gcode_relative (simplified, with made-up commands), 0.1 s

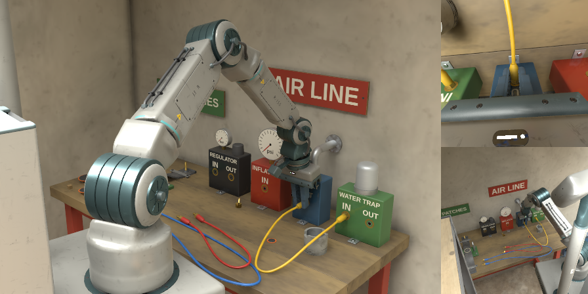R 670 163 67, 22 4 -97, -14 99 1, 13. Camera -330 -740 660, 59 74 -31, 78 -62 0

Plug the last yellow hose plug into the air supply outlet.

G91 G1 X0.0 Y0.0 Z0.0 A0.0 B0.0 C0.0 S30.4
